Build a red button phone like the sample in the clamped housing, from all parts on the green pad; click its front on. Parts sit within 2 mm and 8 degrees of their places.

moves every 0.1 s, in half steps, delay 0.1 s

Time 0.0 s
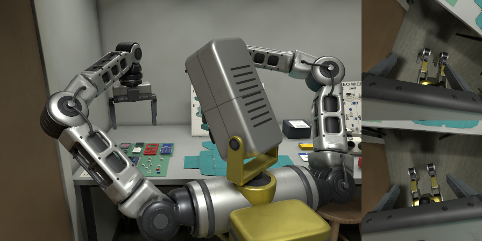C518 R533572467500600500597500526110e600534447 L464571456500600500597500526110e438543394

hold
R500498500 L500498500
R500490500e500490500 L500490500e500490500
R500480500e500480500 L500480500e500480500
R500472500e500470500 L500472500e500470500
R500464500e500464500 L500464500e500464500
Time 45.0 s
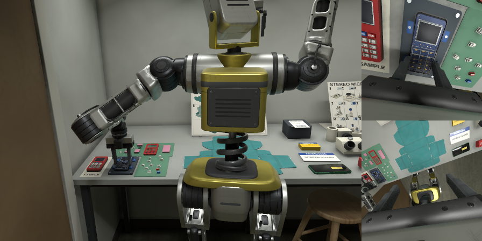C518 R565510541500600500599500484110e618472496 L433641531502600498600498497052e426573461

L500508500
L500506500
L497504503
L495504505
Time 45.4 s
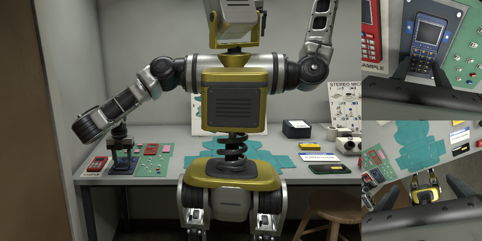C518 R565510541500600500599500484110e618472496 L433642531502600498600498497052e426574461

L495504503502500502500
L498506500503500503500
hold
L500504498500500500500
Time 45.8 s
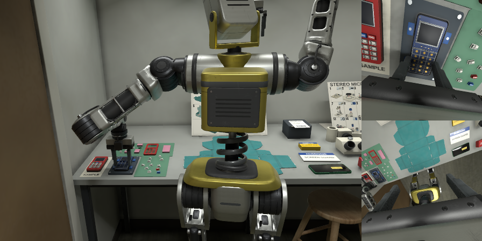C518 R565510541500600500599500484110e618472496 L432642532500600500600500497052e426574461

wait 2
L500504498500500500510
L500502498500500500504
hold
L500498500
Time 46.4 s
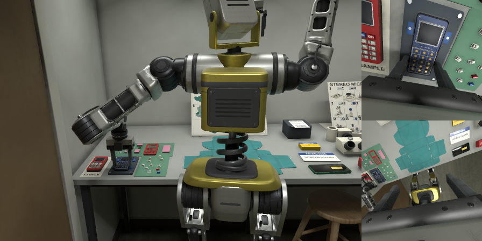C518 R565510542500600500599500484110e618472496 L432642531500600500600500497056e426574461

L500492500
L500486500
L500482500
L500484500
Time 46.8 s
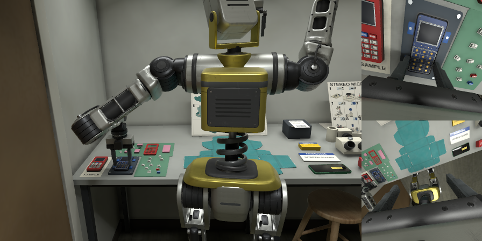C518 R565510541500600500599500484110e618472496 L432641531500600500600500497056e426573460

L500490502
hold
hold
hold
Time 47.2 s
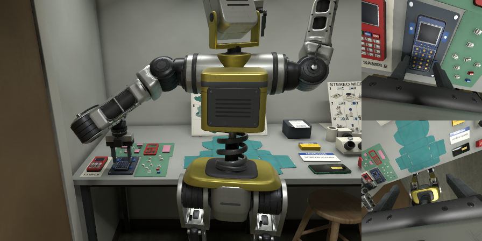C518 R565510542500600500599500484110e618472496 L432638531500600500600500497056e426573460

L518490500500500500464
L539480500
L563482502
L582488502
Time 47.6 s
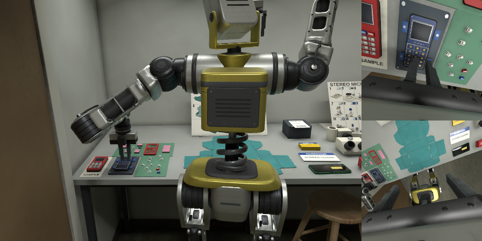C518 R565510541500600500599500484110e618472496 L440635532500600500600500497020e426573461

L589494503
L590500501500498500500
L590504501
L588508501
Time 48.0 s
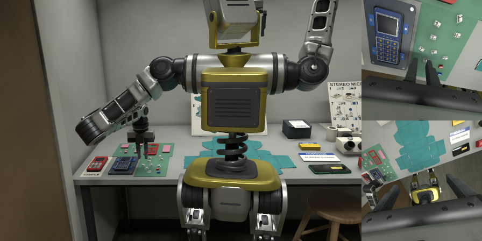C518 R565510542500600500599500484110e618472496 L458635532499600500600501498020e427577466

L571516501
L549524503
L526526502
L512520501
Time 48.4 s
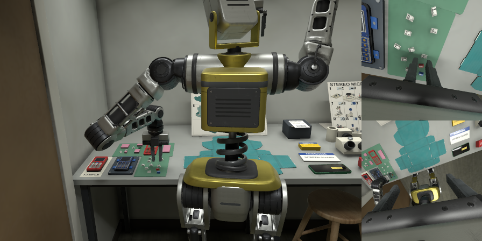C518 R565510542500600500599500484110e618472496 L471639533499600500600501498020e431584472

L504512499
hold
hold
hold
hold
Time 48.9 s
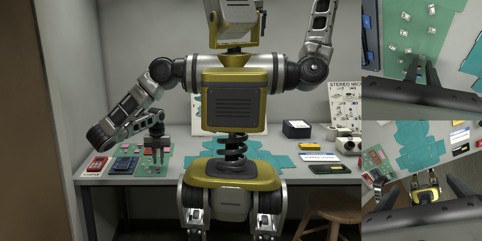C518 R565510541500600500599500484110e618472496 L472641532500600500600500498020e433586472

hold
L500498500
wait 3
L498516500
L498528500
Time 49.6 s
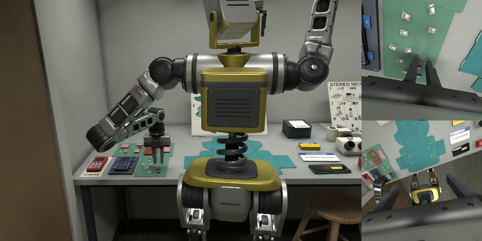C518 R565510541500600500599500484110e618472496 L472641533500600500600500498020e433586472

L500522498
hold
hold
hold
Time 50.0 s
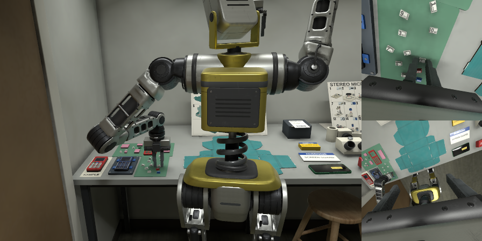C518 R565510541500600500599500484110e618472496 L472645532500600500600500498020e433586471

L500500502500500500497
hold
L500500500500500500497
hold
